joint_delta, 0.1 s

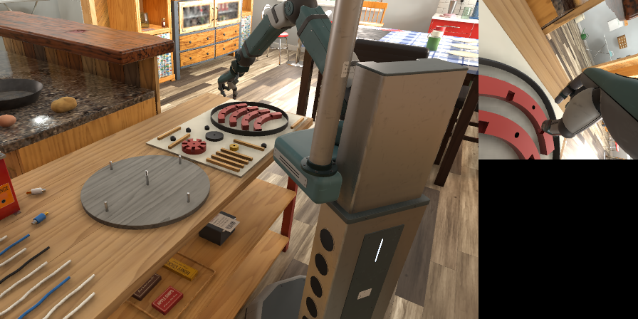R joints -10 46 86 7 -33, 737 111 100, 20 -29 -93, 82 58 -1, 23, tips 15 20 124, 15 74 125, 6 44 74. Torso joints 635. Base. Camera -662 643 617, 80 -34 -49, -37 -93 5

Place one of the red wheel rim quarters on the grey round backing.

R494546471473482499t500500500i501500500m500500500 B500500500
